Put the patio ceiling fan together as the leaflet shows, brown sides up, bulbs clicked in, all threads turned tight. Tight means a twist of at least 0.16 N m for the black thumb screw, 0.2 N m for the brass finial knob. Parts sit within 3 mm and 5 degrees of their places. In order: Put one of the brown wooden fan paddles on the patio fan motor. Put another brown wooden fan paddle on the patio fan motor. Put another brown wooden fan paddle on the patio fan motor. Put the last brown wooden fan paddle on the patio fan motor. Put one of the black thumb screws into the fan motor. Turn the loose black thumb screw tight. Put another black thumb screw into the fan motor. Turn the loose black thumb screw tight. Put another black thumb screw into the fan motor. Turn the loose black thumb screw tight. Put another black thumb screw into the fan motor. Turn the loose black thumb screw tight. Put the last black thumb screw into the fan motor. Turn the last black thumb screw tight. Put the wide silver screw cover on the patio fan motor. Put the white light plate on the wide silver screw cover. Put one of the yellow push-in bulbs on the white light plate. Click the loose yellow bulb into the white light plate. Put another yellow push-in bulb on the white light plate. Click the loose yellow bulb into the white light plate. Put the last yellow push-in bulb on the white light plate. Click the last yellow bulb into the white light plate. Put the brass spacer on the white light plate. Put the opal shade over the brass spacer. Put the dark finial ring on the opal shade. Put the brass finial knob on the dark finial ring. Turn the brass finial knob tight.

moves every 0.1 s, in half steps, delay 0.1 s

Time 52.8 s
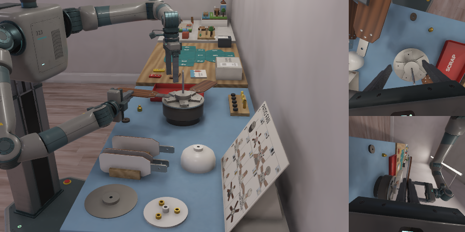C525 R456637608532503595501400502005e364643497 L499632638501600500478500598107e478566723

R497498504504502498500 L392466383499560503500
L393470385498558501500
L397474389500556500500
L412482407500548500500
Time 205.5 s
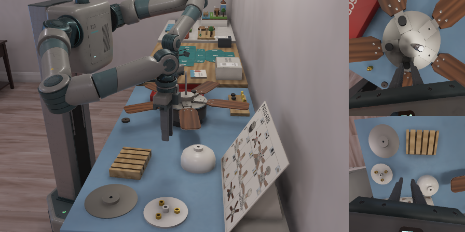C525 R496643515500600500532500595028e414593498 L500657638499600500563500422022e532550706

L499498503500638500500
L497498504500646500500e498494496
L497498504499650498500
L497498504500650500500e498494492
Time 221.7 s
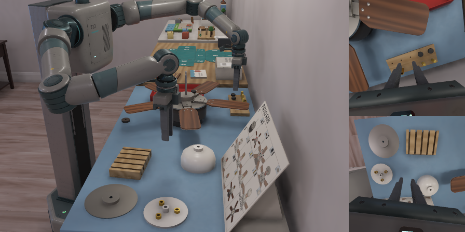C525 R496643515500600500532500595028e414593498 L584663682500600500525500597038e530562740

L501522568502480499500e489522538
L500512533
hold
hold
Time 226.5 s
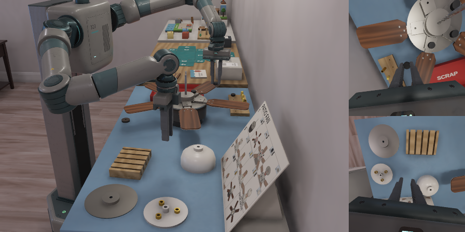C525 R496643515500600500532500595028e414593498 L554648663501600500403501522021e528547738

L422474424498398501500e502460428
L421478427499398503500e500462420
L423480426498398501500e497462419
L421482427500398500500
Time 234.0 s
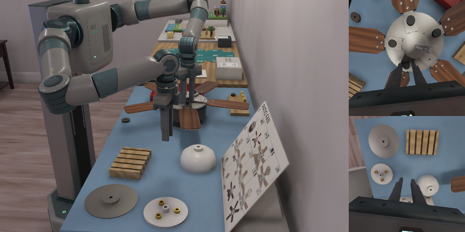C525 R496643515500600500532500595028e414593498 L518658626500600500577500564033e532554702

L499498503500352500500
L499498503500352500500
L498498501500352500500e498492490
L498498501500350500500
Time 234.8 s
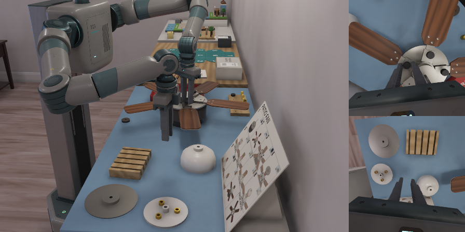C525 R495643515500600500532500595028e414593498 L518658626500600500428500569033e532551700

L499498503500352500500e497488493
L499498503499352498500
L499498503499352498500
L497498504500350500500e497488493
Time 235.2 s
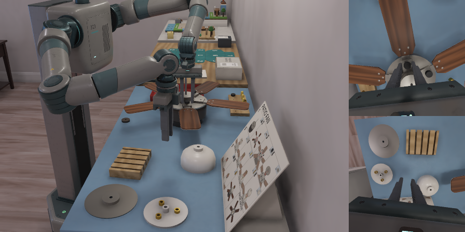C525 R496643515500600500532500595028e414593498 L518657626500600500400500493033e531549699

L499498503500350500500
L499498503500352500500e495484489
L499498503500352500500
L499498503500352500500
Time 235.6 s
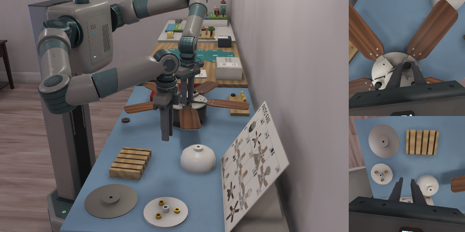C525 R496643515500600500532500595028e414593498 L518657626500600501439500421033e530547698

L498498501500352500500e493484486
L499498503500352500500
L499498503499352498500
L497498504500350500500
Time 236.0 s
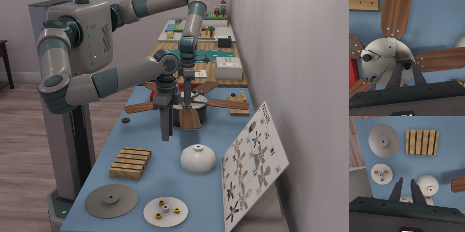C525 R496643515500600500532500595028e414593498 L518657626500600500518500402033e529543696

L497500504500352500500e491480480
L498498501500384500500
L498498501500432500467
L496498502500504500500e515540517
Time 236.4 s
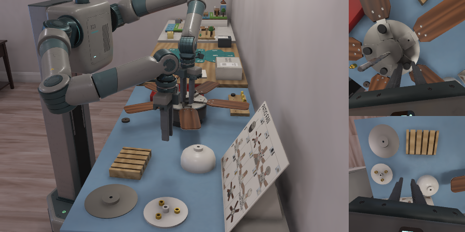C525 R496643515500600500532500595028e414593498 L518657626500600500580500440033e528540694

L497498504500570500500e531590547
L499498503500616500500e532598549
L499498503500640500500
L499498503500650500500
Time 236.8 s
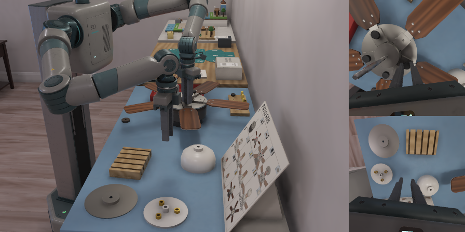C525 R496643515500600500532500595028e414593498 L518657626500600500554500416022e531548699

L499498503500652500500
L500498504500650500500e503516507
L500498504500650500500
L500498504500650500500
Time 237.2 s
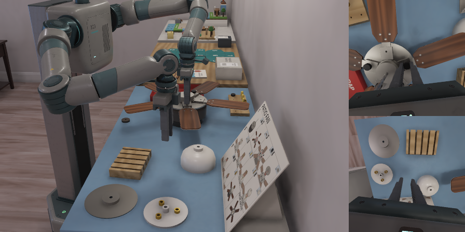C525 R495643515500600500532500595028e414593498 L518657626500600500473500404021e532554701

L500498504500650500500e502508504
L500498504500650500500
L500498504500652500500
L500498504500652500500
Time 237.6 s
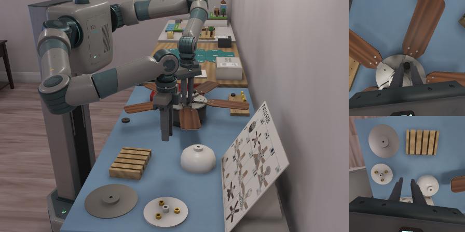C525 R495643515500600500532500595028e414594498 L518658625500600500410500457021e532555702

L500498504500652500500e502510499
L500498504500650500500
L500498504500650500500
L500498504500650500500e501504502
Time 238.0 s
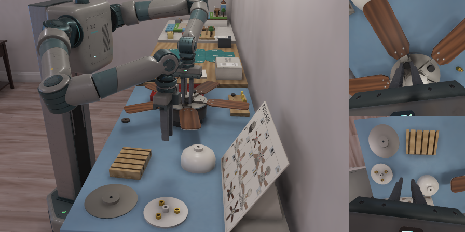C525 R496643515500600500532500595028e414593498 L518658625500600500408500540021e533557703

L500498504500650500500
L500498504500650500500
L500498504500650500500
L502498504499652498500e501506502
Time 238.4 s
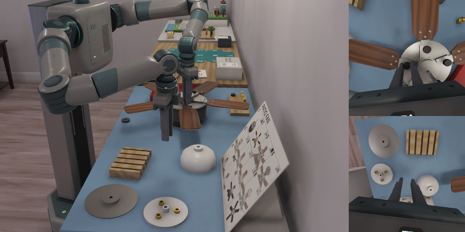C525 R496643515500600500532500595028e414593498 L517658626500600500469500595021e533557703

L502498504499652498500
L502498504499652498500
L502498504499650498500e501504502
L502498504499650498500
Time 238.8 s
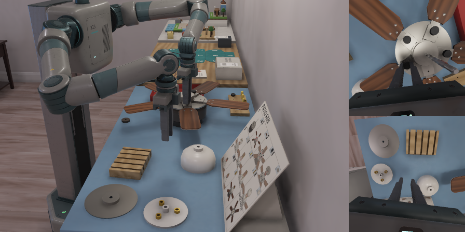C525 R495643515500600500532500595028e414594498 L517658626499600500552500586021e533559704

L502498504499650498500
L502498504499650498500e501504502
L500498504500630500500
L499498503500586500500
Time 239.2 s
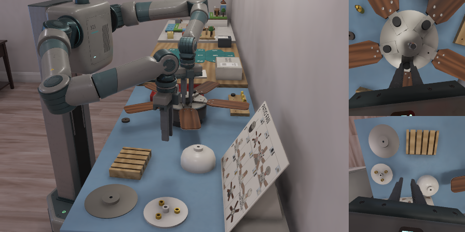C525 R496643515500600500532500595028e414594498 L518658626500600500598500518021e533559704

hold
hold
hold
hold
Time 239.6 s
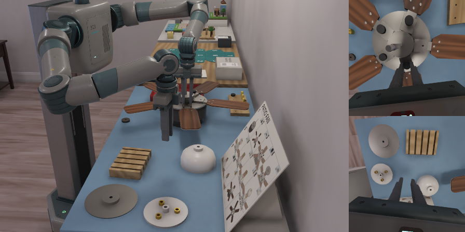C525 R496643515500600500532500595028e414594498 L518658626500600500600500491021e533559704

L499498503500452500512
L499498503500406500500
L499498503500368500500e500494500
L499498503500356500500
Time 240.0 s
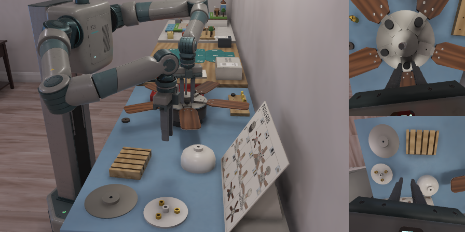C525 R496643515500600500532500595028e414594498 L518658626500600500598500521033e533560704

L499498503500352500500
L499498503500350500500
L499498503500350500500e499498494
L499498503500348500500
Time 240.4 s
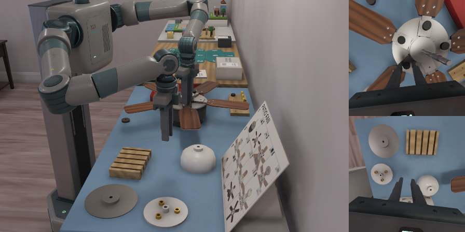C525 R495643515500600500532500595028e414593498 L518658626500600500550500587033e533559704

L499498503500348500500
L499500503500348500500e499494498
L499498503500350500500
L499498503500350500500
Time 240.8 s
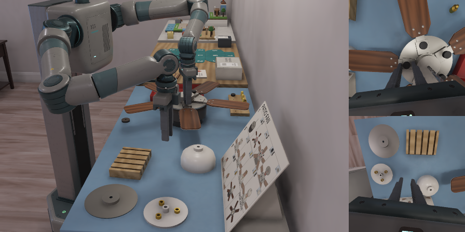C525 R495643515500600500532500595028e414593498 L518658626500600500467500594033e533558703

L498498501500350500500
L498498501500350500500e498494492
L499498503500350500500
L499498503499350498500
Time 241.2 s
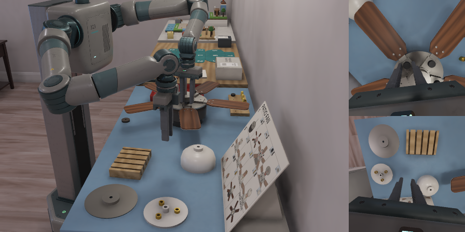C525 R496643515500600500532500595028e414593498 L518658626500600500407500538033e533557703

L499498503499348498500
L499498503500348500500e499494498
L499498503500348500500
L499498503500350500500
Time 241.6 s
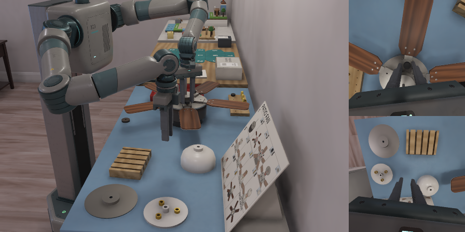C525 R496643515500600500532500595028e414593498 L518657626500600500411500455033e533556702

L499498503500350500500e498496492
L499498503500350500500
L499498503500350500500
L497498504500348500500e497490495
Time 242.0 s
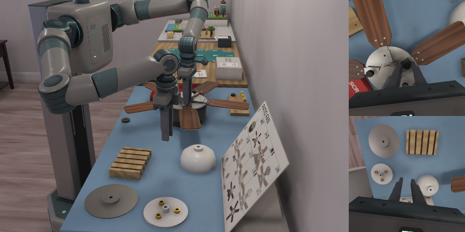C525 R496643515500600500532500595028e414593498 L518657626500600500475500403033e532554702

L497498504500348500500
L499498503500348500500
L498498501500352500500
L498498501500384500500
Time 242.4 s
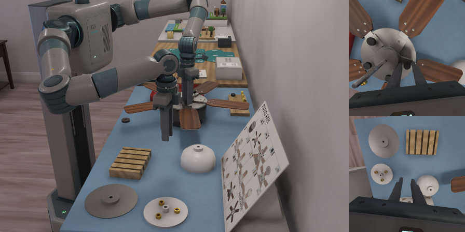C525 R496643515500600500532500595028e414593498 L518657626500600500557500418033e532553701

L499498503500432500467e498494490
L499500503500502500500
L499500503500570500500
L499500503500616500500
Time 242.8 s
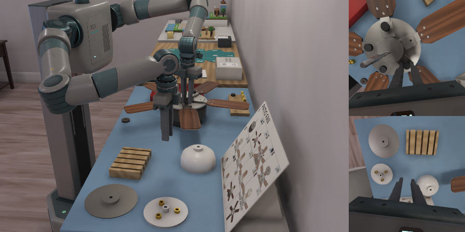C525 R496643515500600500532500595028e414593498 L518657626500600500579500439022e532551701

L499498503500640500500
L499498503500648500500e503512501
L499498503500650500500
L497498504499650498500
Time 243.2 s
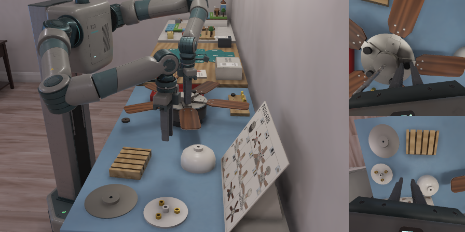C525 R496643515500600500532500595028e414593498 L518657626500600500515500401021e532553701

L498498505499650498500e502510504
L498498505500650500500
L498498505500650500500
L498498505500650500500e502508504
